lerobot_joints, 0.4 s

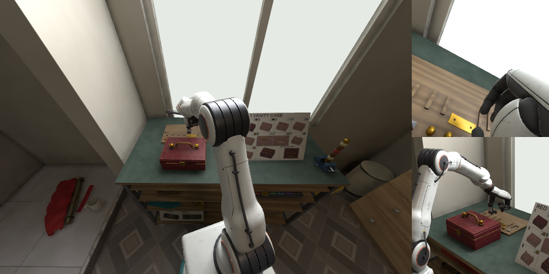R joints -4 27 92 -44 38 48, 768 3 95, 2 3 -100, 88 -48 0, 15, tips 24 41 155, 24 92 156, 9 62 105, -14 57 94, -31 56 85. Torso joints 496. Base. Camera 22 132 709, 70 -22 -68, -30 -95 0
{"j1.pos": -4.0, "j2.pos": 27.5, "j3.pos": 91.6, "j4.pos": -43.9, "j5.pos": 37.6, "j6.pos": 48.4, "grip.pos": 11, "thumb_x.pos": 24.1, "thumb_y.pos": 41.1, "thumb_z.pos": 154.7, "index_x.pos": 24.3, "index_y.pos": 92.3, "index_z.pos": 156.4, "middle_x.pos": 9.1, "middle_y.pos": 62.1, "middle_z.pos": 104.9, "ring_x.pos": -14.0, "ring_y.pos": 56.9, "ring_z.pos": 93.8, "little_x.pos": -30.6, "little_y.pos": 55.9, "little_z.pos": 84.9, "t1.pos": 495.7, "forward.pos": 0.0, "left.pos": 0.0, "turn_left.pos": 0.0}

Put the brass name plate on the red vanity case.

{"j1.pos": -2.5, "j2.pos": 33.9, "j3.pos": 91.2, "j4.pos": -43.8, "j5.pos": 26.7, "j6.pos": 50.8, "grip.pos": 11, "thumb_x.pos": 24.2, "thumb_y.pos": 41.0, "thumb_z.pos": 154.7, "index_x.pos": 24.1, "index_y.pos": 92.1, "index_z.pos": 156.3, "middle_x.pos": 9.1, "middle_y.pos": 62.3, "middle_z.pos": 105.1, "ring_x.pos": -14.1, "ring_y.pos": 57.0, "ring_z.pos": 93.6, "little_x.pos": -30.3, "little_y.pos": 55.9, "little_z.pos": 85.0, "t1.pos": 495.8, "forward.pos": 0.0, "left.pos": 0.0, "turn_left.pos": 0.0}
